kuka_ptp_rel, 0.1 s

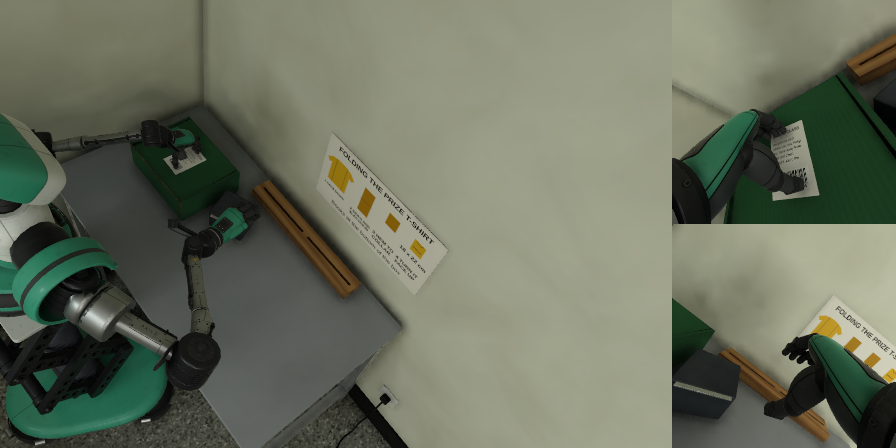R joints 65 73 -88 130 -12 -49 94, 507 -192 198, 58 9 -81, 80 11 59, 80, tips 15 -1 124, 22 94 125, 4 95 125, -13 95 121, -28 96 107. L joints 37 26 -39 98 13 -81 46, 564 142 116, 5 1 -100, -99 -14 -5, 76, tips 15 0 125, 21 -91 126, 4 -92 125, -13 -94 121, -28 -96 107. Torso joints 313. Base. Camera -82 -816 1534, 50 27 -82, 70 -69 19

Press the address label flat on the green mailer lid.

R: GRIP(80.1)
L: PTP_REL {A1 0.43, A2 -0.24, A3 0.03, A4 -0.78, A5 0.13, A6 0.27, A7 -0.28}
L: GRIP(78.2)
L: SET_thumb({thumb_x 0.0, thumb_y 3.2, thumb_z 0.1})
L: SET_middle({middle_x 0.3, middle_y -0.9, middle_z -0.5})
